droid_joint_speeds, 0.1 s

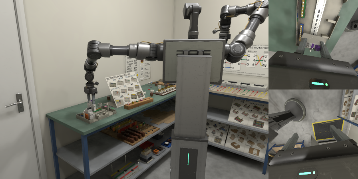R joints -30 146 61 116 -77 47 100, 421 -259 531, 0 0 -100, 90 -44 0, 110. L joints 72 109 -109 87 -54 8 -139, 135 747 132, 0 0 -100, -49 -87 1, 44. Torso joints 904. Base. Camera -1312 98 635, 95 20 -25, 20 -98 -1

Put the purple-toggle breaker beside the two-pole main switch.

[-0.01, 0.00, -0.01, -0.01, 0.00, -0.01, 0.00, 0.00, 0.08, -0.17, -0.43, -0.14, 0.36, 0.04, 0.07, 0.69, 0.004, 0.000, 0.000, 0.00]
